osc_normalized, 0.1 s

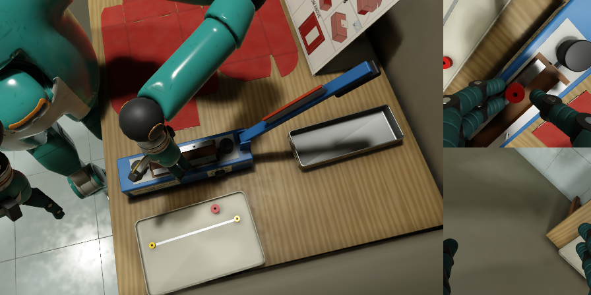R 391 -91 285, 20 -43 -88, -27 84 -48, 126, tips 0 -75 146, 12 74 147, -12 74 147. L 370 183 105, 1 0 -100, -95 -31 -1, 26, tips 0 22 146, 12 -21 147, -12 -21 147. Base. Camera 643 172 829, -30 17 -94, 58 81 -5

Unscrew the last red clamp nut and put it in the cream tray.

[0.000, 0.000, 0.000, 0.000, 0.000, 0.000, -1.00, 0.000, 0.000, 0.000, 0.000, 0.000, 0.000, 0.000, 0.000, 0.000, 0.001, 0.003, -0.001, 0.003, -0.005, -0.334, 0.59, 0.000, 0.000, 0.000, 0.000, 0.000, 0.000, 0.000, 0.000, 0.000, 0.000, 0.000, 0.000]
